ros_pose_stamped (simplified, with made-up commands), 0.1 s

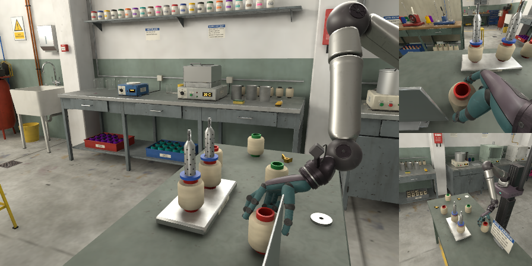R 497 332 74, 18 59 -79, 96 -29 0, 85, tips 15 -3 125, 24 96 127, 6 98 126, -10 40 66, -21 39 59. Base. Camera 399 922 456, 40 -88 -28, -91 -41 -1
pose: {position: {x: 0.4971, y: 0.3325, z: 0.0737}, orientation: {x: -0.759, y: -0.563, z: -0.262, w: 0.193}}
gripper: {position: 0.0846}
thumb: {thumb_x: 0.0152, thumb_y: -0.0029, thumb_z: 0.1246}
index: {index_x: 0.0236, index_y: 0.0957, index_z: 0.1272}
middle: {middle_x: 0.0063, middle_y: 0.0976, middle_z: 0.1256}
ring: {ring_x: -0.0098, ring_y: 0.0401, ring_z: 0.0657}
little: {little_x: -0.0210, little_y: 0.0386, little_z: 0.0593}
base: {forward: 0.0000, left: 0.0000, turn_left: 0.000}

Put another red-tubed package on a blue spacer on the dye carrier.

pose: {position: {x: 0.4971, y: 0.3330, z: 0.0718}, orientation: {x: -0.760, y: -0.563, z: -0.262, w: 0.193}}
gripper: {position: 0.0854}
thumb: {thumb_x: 0.0153, thumb_y: -0.0043, thumb_z: 0.1243}
index: {index_x: 0.0236, index_y: 0.0995, index_z: 0.1257}
middle: {middle_x: 0.0063, middle_y: 0.0983, middle_z: 0.1256}
ring: {ring_x: -0.0098, ring_y: 0.0401, ring_z: 0.0659}
little: {little_x: -0.0212, little_y: 0.0387, little_z: 0.0589}
